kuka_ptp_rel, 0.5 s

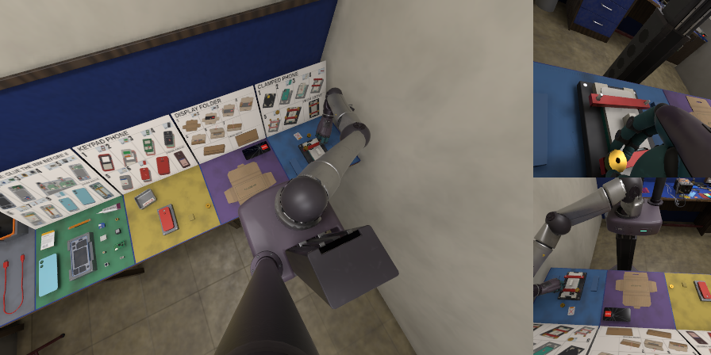R joints 64 106 76 37 98 -107 9, 395 -386 59, -3 2 -100, -82 57 4, 17, tips 15 30 124, 24 63 125, 7 61 125, -10 43 56, -22 41 51. Torso joints 876. Base. Camera -6 130 933, 33 -14 -93, -39 -92 0

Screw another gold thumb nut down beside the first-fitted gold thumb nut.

PTP_REL {A1 -0.81, A2 -2.46, A3 -6.78, A4 9.29, A5 -7.57, A6 1.10, A7 -16.48}
GRIP(26.7)
SET_thumb({thumb_x -4.2, thumb_y -20.9, thumb_z 4.9})
SET_index({index_x 1.7, index_y 15.8, index_z 3.5})
SET_middle({middle_x 0.7, middle_y 13.9, middle_z 3.5})
